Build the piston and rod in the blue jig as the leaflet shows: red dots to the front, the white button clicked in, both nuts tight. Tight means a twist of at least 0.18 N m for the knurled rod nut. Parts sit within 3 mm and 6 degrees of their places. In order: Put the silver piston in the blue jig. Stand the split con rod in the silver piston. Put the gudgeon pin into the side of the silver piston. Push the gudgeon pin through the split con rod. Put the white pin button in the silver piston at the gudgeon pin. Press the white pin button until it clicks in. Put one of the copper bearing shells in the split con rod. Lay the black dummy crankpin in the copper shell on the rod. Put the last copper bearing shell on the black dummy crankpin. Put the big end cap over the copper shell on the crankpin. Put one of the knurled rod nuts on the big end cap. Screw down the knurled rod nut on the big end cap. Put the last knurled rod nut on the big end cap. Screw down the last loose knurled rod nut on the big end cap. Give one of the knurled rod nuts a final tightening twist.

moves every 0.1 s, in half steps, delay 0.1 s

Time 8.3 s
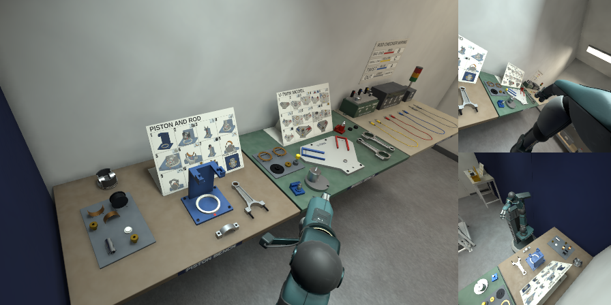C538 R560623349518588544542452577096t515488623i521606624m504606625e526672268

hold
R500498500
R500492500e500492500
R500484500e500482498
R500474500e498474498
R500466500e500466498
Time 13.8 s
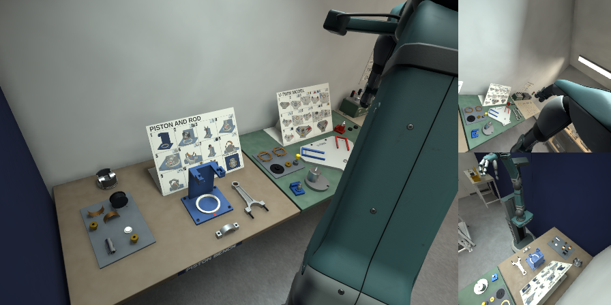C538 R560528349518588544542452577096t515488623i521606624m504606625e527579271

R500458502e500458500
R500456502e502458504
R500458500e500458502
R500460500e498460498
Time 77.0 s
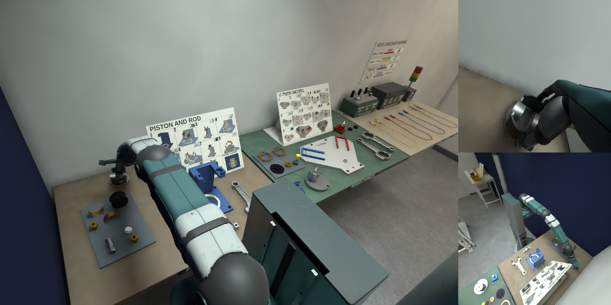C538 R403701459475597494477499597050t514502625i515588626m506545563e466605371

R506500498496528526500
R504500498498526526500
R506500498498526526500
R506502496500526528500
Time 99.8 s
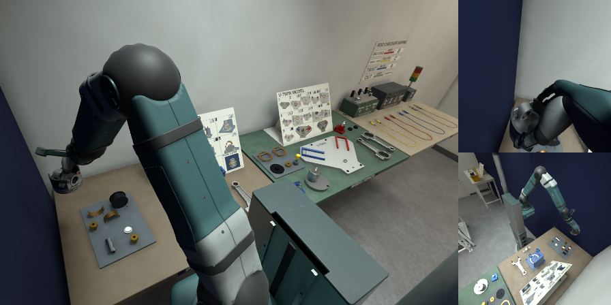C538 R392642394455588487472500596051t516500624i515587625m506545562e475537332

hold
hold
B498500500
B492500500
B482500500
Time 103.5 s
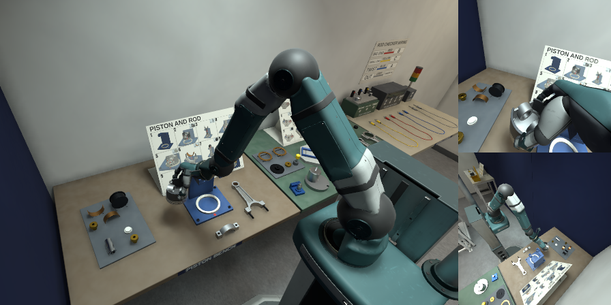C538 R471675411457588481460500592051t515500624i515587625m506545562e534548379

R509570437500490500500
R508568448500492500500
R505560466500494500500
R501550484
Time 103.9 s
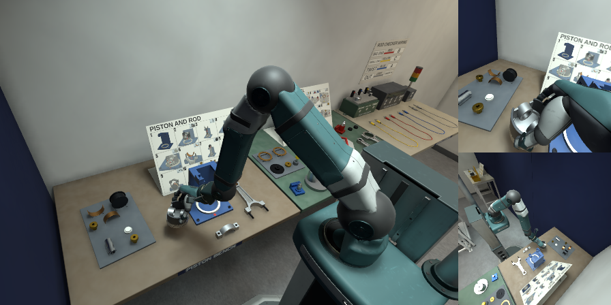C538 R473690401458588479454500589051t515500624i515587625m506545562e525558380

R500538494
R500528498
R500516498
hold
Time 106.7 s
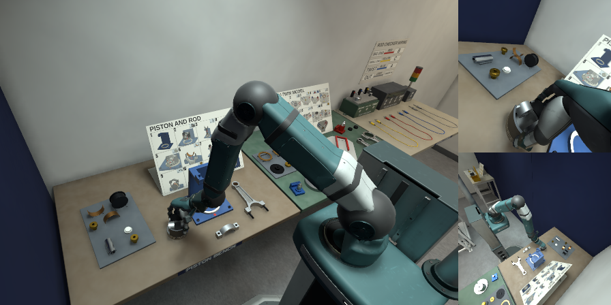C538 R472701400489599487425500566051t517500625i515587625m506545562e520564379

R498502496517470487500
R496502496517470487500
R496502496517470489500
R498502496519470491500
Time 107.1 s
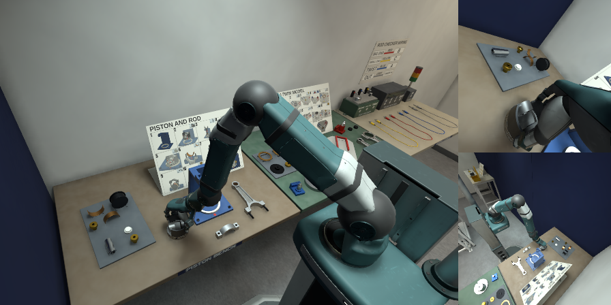C538 R472701400500600499412500548051t517501625i515587625m506545562e520564378

R498502496519470491500
R498502494521468492500t498528499
R498502494521470494500
R500502494520470496500
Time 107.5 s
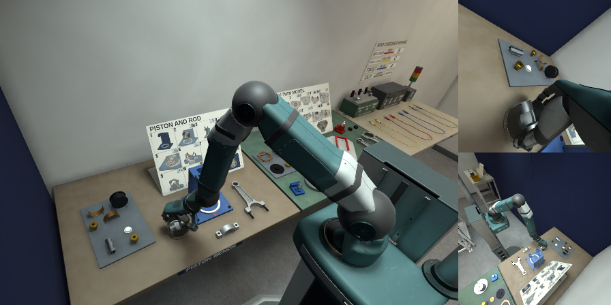C538 R472701399504599514404500528051t516501625i515587625m506545562e519564377

R500502496522470496500
R500502496522470496500
R502502496522472498500
R502504494524472500500
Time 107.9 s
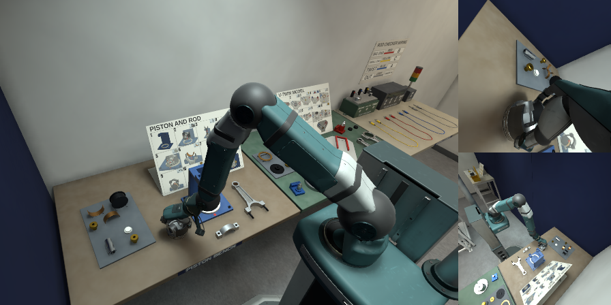C538 R472701399502595530400500506051t515501624i515587625m506545562e518564376

R502504494526472500500
R504504496526474502500
R504504496526476502500
R504504496528476504500
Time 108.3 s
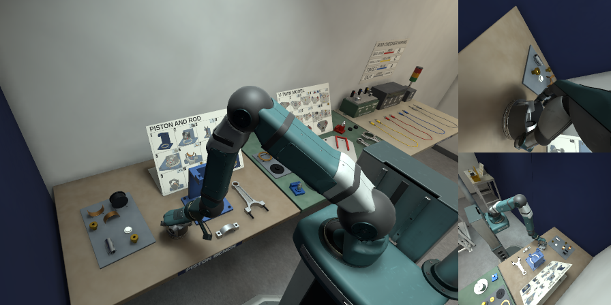C538 R472702399494588547401500487051t514501624i515588625m506545562e517567375

R504504496528476506500
R504504496528480506500
R502504498524484506500
R502504500516490505500
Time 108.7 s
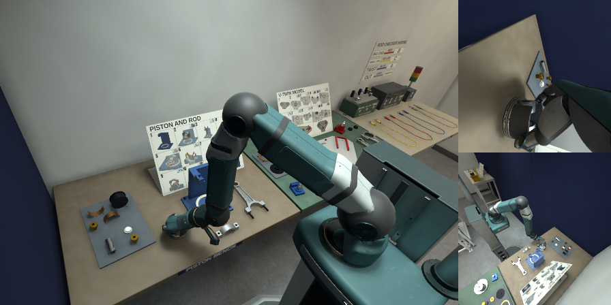C538 R472702398482577561404500471051t514501624i515587625m506545562e514571375

R502502500
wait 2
R500502500t500514501i501486500
Rt501500500i500499500
Rt500498500i500502500
Rt500496500i500504500
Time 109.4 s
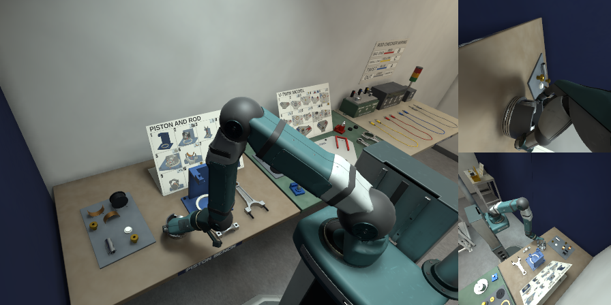C538 R472702398479574564405500468054t514499624i514590625m506545562e514572375

Rt501492500i501512500m500499503
Rt501490499i501513499m500498507
Ri501511498m500499509
hold
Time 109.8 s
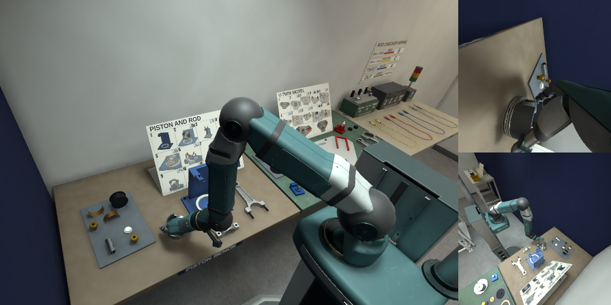C538 R472702398479574564405500468070t515489623i515604624m506543569e514572375

Ri500502499m500501504
Rm500500503
hold
hold
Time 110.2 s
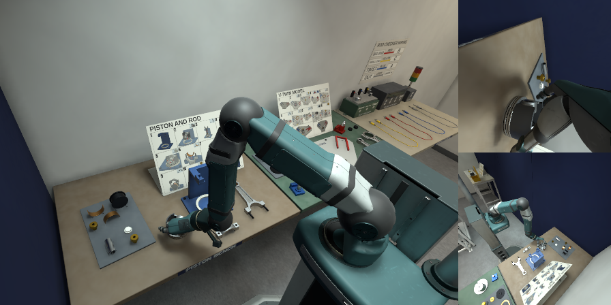C538 R472702398479574564405500468072t515488623i515606623m506543574e514572375

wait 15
R500472500
R506446504
R529442518500506498500
R555456535498514498500
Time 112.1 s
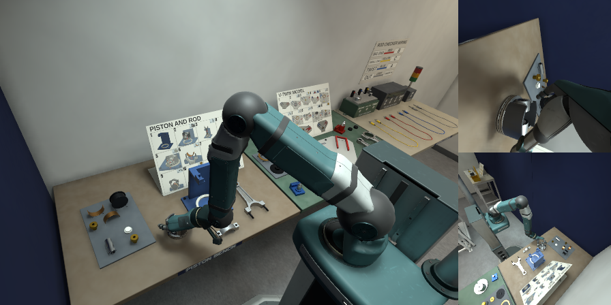C538 R473695399479574564405500469072t515488623i515606623m506543574e518564374

R572474550498520500500
R582492557498522500500
R586502559498524500500
R586504559498526500500
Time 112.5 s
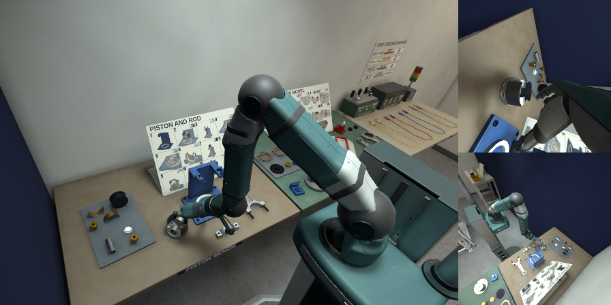C538 R489691409489575565401500483072t515488623i515606623m506543574e525560382

R588504559498526498500
R587500561500526498500
R588496559500526500500
R586494557500528500500
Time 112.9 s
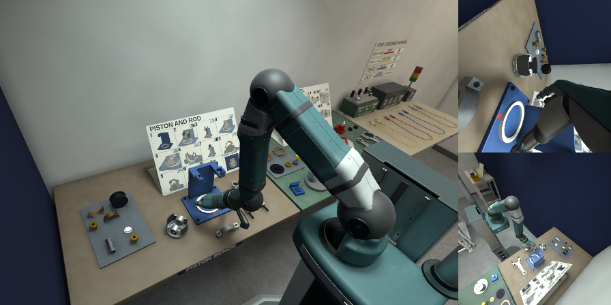C538 R507691421501576565400500502072t515488623i515606623m506543574e533560393

R576494552498526500500
R563494545498520500500
R538496527500512498500
R517500511
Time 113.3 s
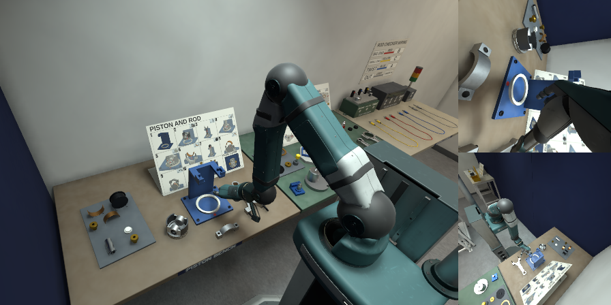C538 R521690430512576563402500518072t515488623i515606623m506543574e541559399

hold
hold
hold
hold
hold
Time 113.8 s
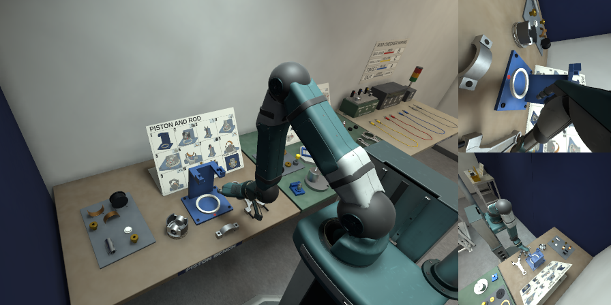C538 R523690431513576564402501519072t515488623i515606623m506543574e541559399

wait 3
B503500500
B511500500
B523500500
B534500500
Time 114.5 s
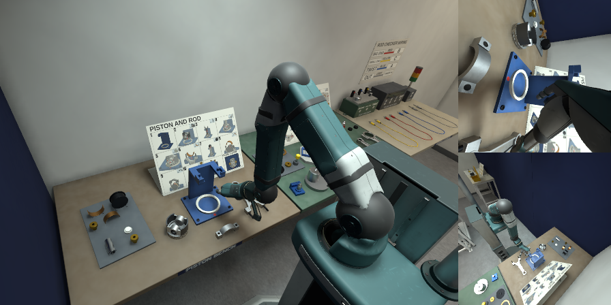C538 R519690429512576563402500519072t515488623i515606623m506543574e537559397

B544500500
B552500500
B559500501
B564500501
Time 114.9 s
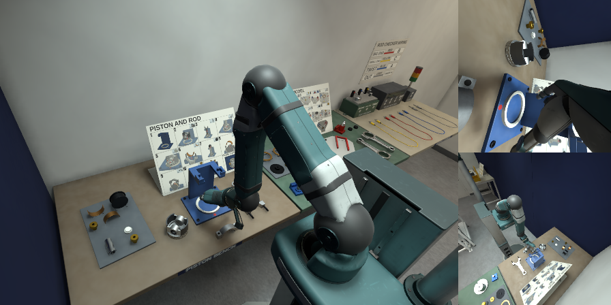C538 R501690417512576564402501519072t515488623i515606623m506543574e519559386

B568500501
B568500500
B567500500
B563500500
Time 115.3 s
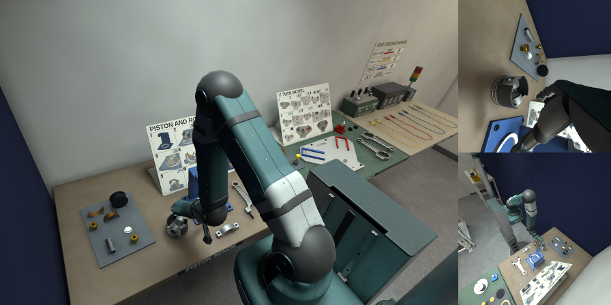C538 R476690402513576564402501518072t515488623i515606623m506543574e495559371

B558500501
B551500501
B542500501
B532500500
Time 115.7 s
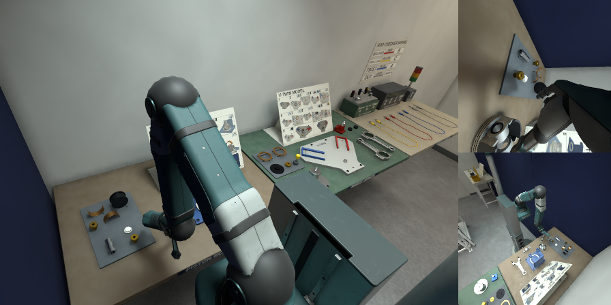C538 R457690391513576564402501518072t515488623i515606623m506543574e476559359

B521500500
hold
hold
hold
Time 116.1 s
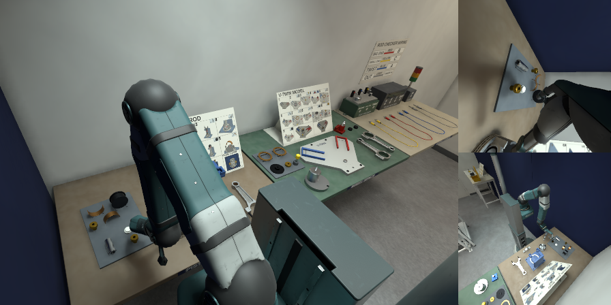C538 R452690388512576564402501518072t515488623i515606623m506543574e471559357

hold
hold
hold
hold
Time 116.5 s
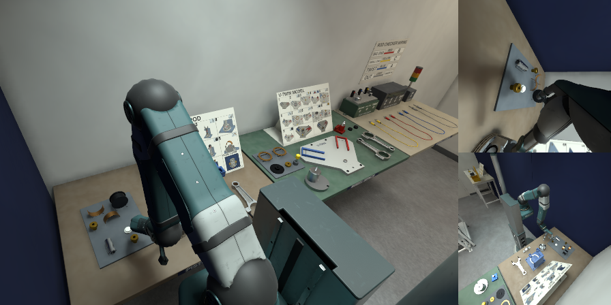C538 R452690388512576564402501518072t515488623i515606623m506543574e471559357

hold
hold
hold
hold
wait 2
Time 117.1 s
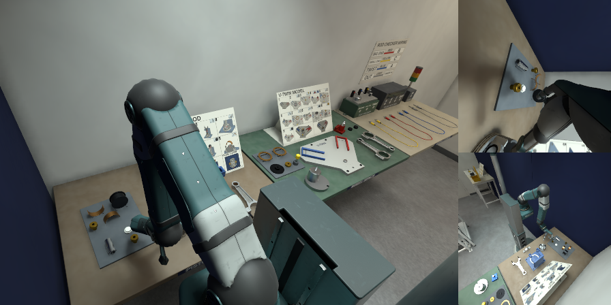C538 R452690388512576564402501518072t515488623i515606623m506543574e471559357

hold
R519498512500506500500
R540496525500512500500
R557490539502518500500
R567488545502522500500
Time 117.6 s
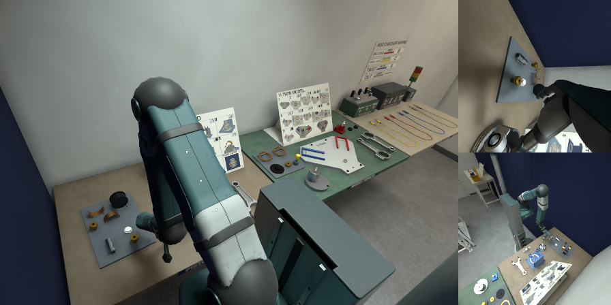C538 R460689393517576563403500526072t515488623i515606623m506543574e476558359

R563494543502520500500
R553504536500518500500
R532522523
R515534509
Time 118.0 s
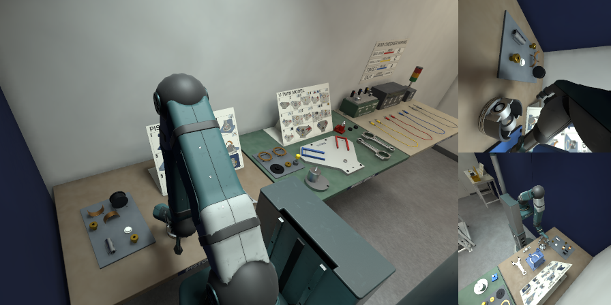C538 R470690400524576560407500537072t515488623i515606623m506543574e483559364

R504526502
hold
hold
hold
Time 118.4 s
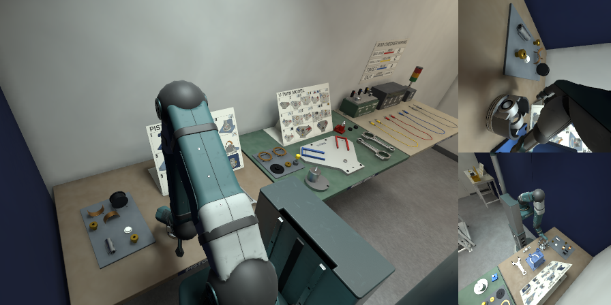C538 R471693400525576560407500537072t515488623i515606623m506543574e482563366

hold
hold
hold
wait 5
R502504496508496499500
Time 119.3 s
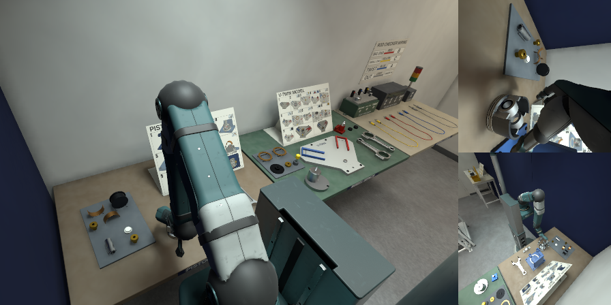C538 R471693400525576560407500537072t515488623i515606623m506543574e482563366

R504510494514492495500
R504514494519490493500
R504516494519490493500
R504522494514494495500
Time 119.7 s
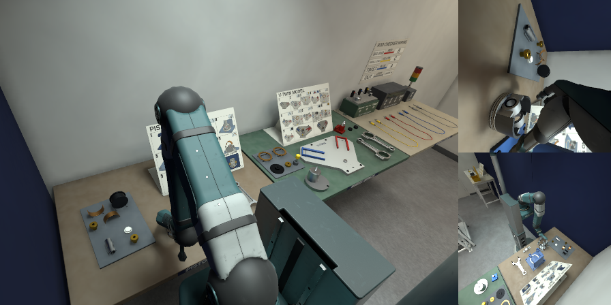C538 R471695399523568569405500532072t515488623i515606623m506543574e480570370

R502528496508496497500
R502528498504498498500
R500524500
R500514500
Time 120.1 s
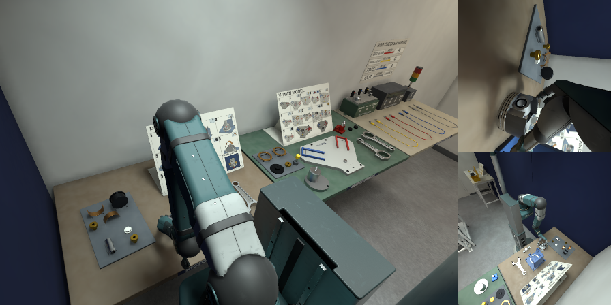C538 R472700399523564574404500529072t515488623i515606623m506543574e479578373

hold
hold
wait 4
Rt500510501i499488502
hold
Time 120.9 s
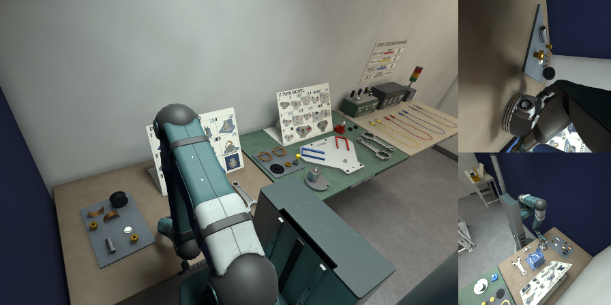C538 R472702399523564573404500529071t515488623i515605624m506543574e479579373

Rt500508501i500491501
Rt500506500i500495500
Rt500506500i500495500
Rt500505500i501500500
Rt500507501i500493501
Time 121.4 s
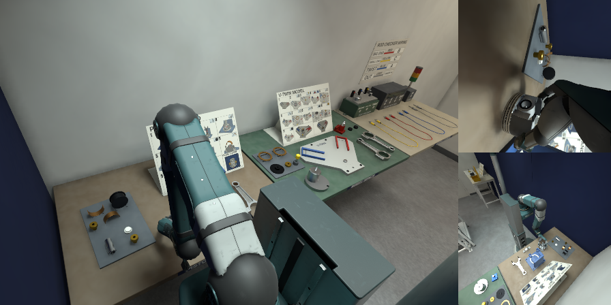C538 R472702399523564573404500529052t515501624i515593625m506543574e479579373

Rt501517501i501482501m500500497
Rt501527499i502472499
Rt501528498i502471498m500500497
Rm500500497
Rm500500497
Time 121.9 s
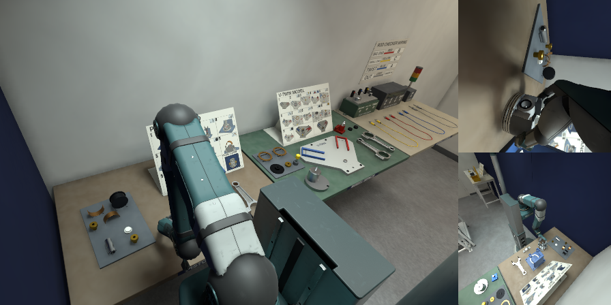C538 R472702399523564573404500530050t515503624i515591626m506543570e479579373

Rm500500497
Rm500500497
hold
Rm500500497
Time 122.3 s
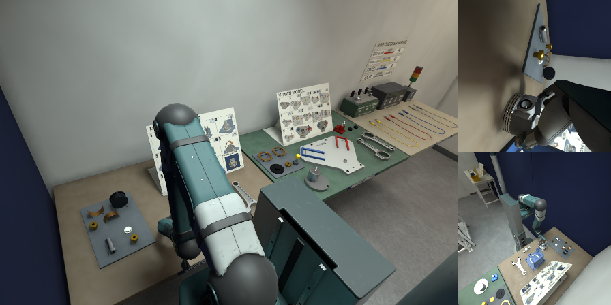C538 R472702399523564573404500530050t515502624i515591626m506543566e479579373

hold
R500494498
R500480498m500501498
R492462495502498500500
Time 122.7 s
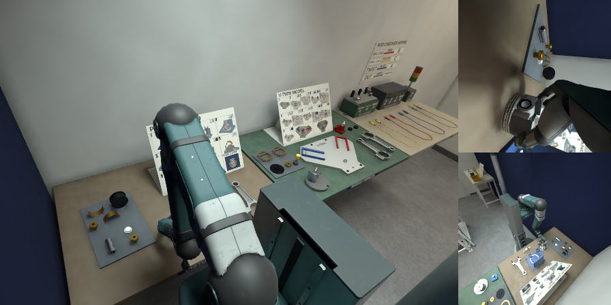C538 R472700399523564573404500529050t516502624i515591626m506544564e479577372

R473450484502492502500
R450450468502486502500
R430464452502478502500
R418476443502472500500
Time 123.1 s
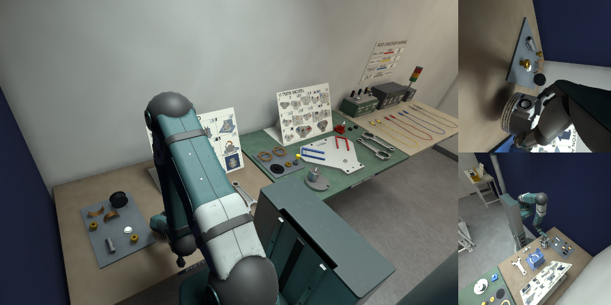C538 R462691393514563576402498520050t516502624i515590626m506544563e474568365

R411480439500470500500
R411480435500470500500
R413478431500470498500
R415478429500468498500
